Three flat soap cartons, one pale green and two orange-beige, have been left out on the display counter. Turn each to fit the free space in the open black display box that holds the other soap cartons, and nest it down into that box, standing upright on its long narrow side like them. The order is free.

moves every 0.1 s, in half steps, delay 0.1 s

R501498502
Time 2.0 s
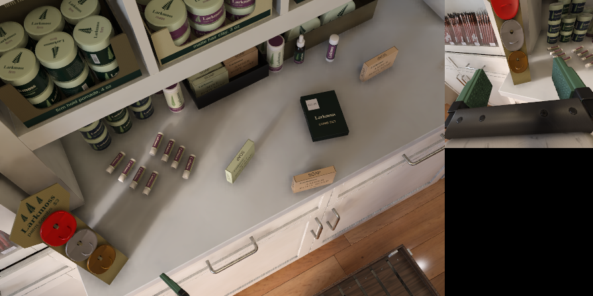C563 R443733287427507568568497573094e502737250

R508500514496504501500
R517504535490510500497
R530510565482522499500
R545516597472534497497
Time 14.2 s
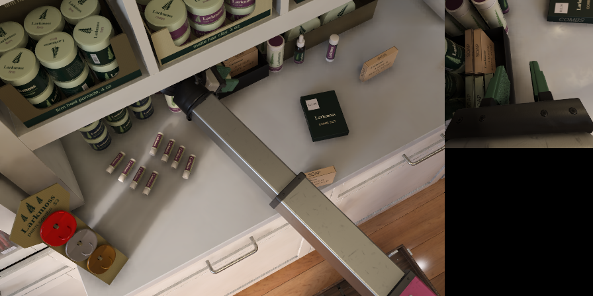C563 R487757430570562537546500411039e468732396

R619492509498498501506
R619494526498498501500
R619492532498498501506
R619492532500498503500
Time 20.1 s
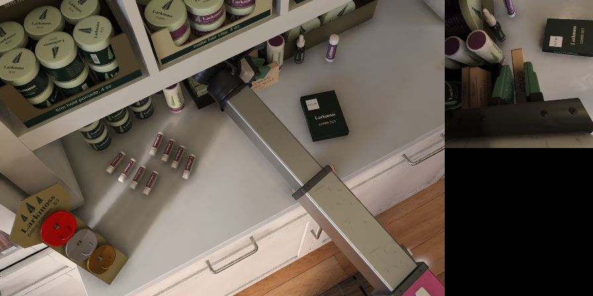C563 R504752435570561537546500411019e486728398

R475498494
hold
hold
R501496502
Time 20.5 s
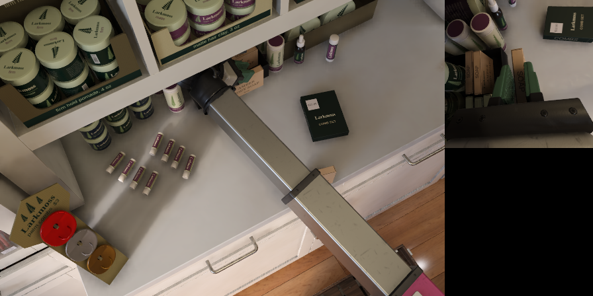C563 R496752433570561537546500411019e479728397

hold
hold
R504498502
hold
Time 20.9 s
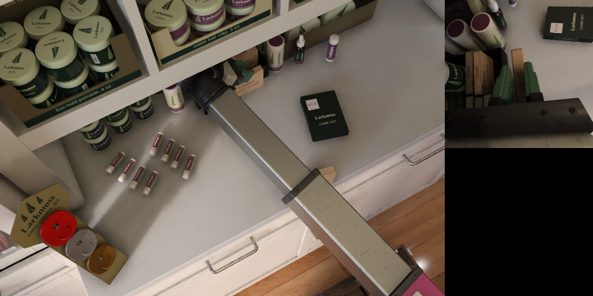C563 R496752433570561537546500411019e479727397

R504496502
hold
hold
hold
R516500521
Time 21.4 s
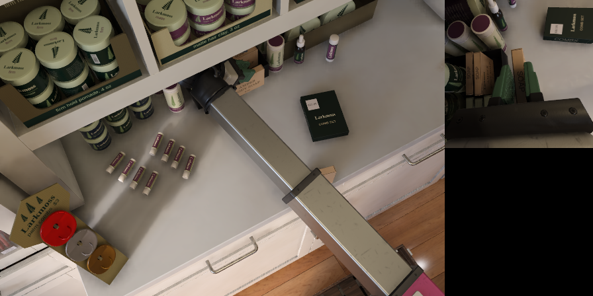C563 R497752433570561537546500411019e479727397

R530500542498502501500
R528500565
R512498577
R490498579
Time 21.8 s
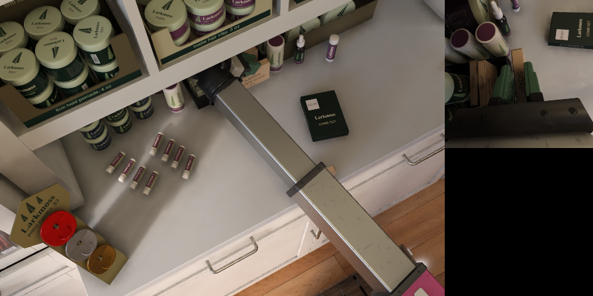C563 R501752441570562536545500411019e483727405

R476498570
R473500554
R481500538
R490502520
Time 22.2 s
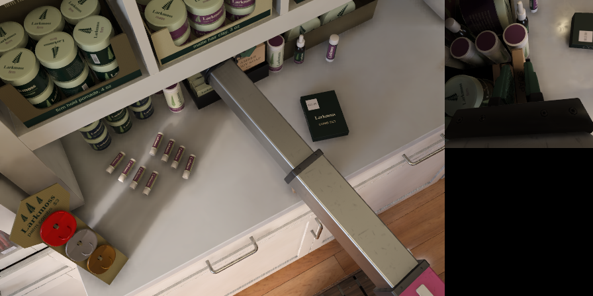C563 R497752455570562536545500411019e479727419

R497504510
R500510503
R500516500
R500526500
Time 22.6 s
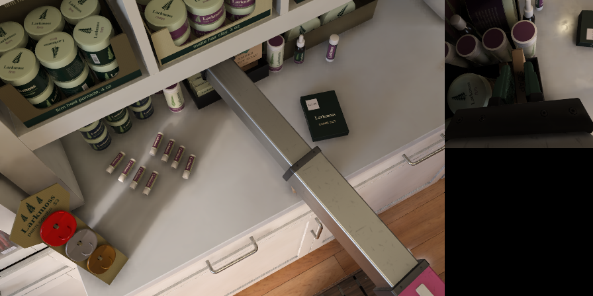C563 R496754458570562536545500411019e477728421

R501534502
R501534502
R502530499
R500524500
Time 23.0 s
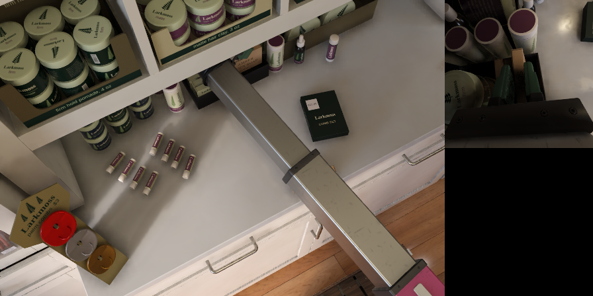C563 R496760458570562536545500411019e477734421

R500518500
R501508502
hold
hold
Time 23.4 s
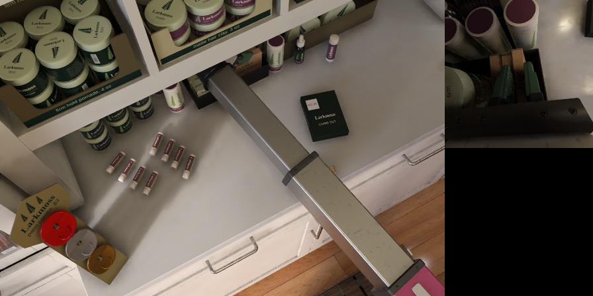C563 R496765458570562536546500411019e477738421

hold
hold
R500498500
R500498497
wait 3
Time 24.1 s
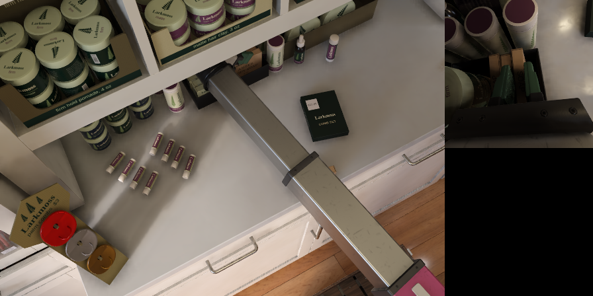C563 R496765457570562536545500411019e477738421

R501498502500500500511
hold
hold
hold
hold
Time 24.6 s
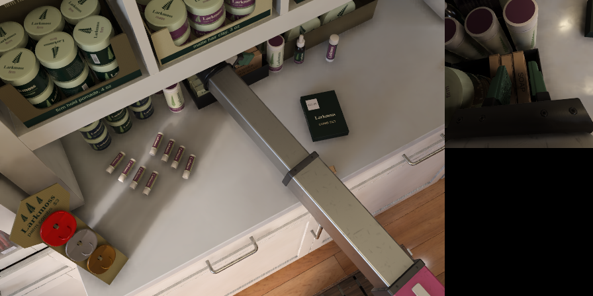C563 R496765458570562536545500411030e477738421

hold
R502486499
R504472492
R522462460
R541462425505500504503
R550470408526506518500
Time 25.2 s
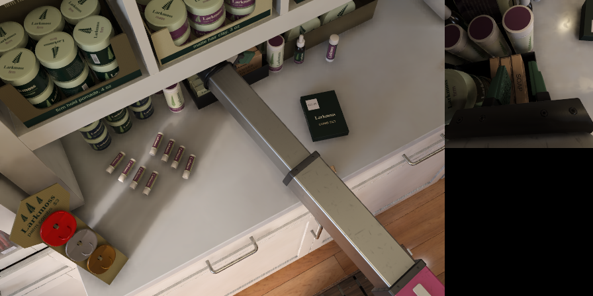C563 R498760454570562536545500411030e479734418

R548480412548512536503
R540490428562518553500
R531494443567522567504
R525496450563524578500
